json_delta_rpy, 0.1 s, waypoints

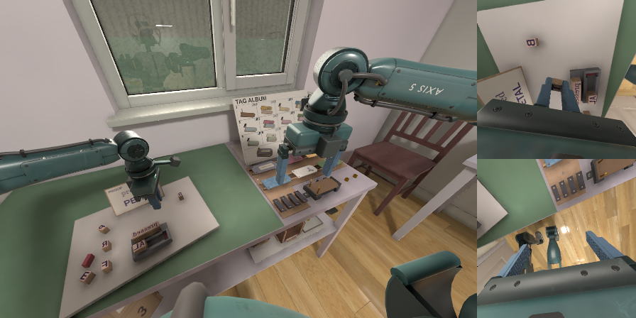R 346 -232 251, 0 0 -100, 0 -100 0, 110. L 492 153 87, 1 0 -100, -100 -2 -1, 19. Base. Camera 114 -20 495, 78 -19 -59, -23 -97 0

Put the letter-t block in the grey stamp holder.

{"right": {"position": {"x": 0.0, "y": 0.1, "z": 0.3}}, "left": {"position": {"x": -90.3, "y": 14.3, "z": -5.4}, "rotation": {"roll": 0.3, "pitch": 0.5, "yaw": 19.5}, "grip": 0.00}}
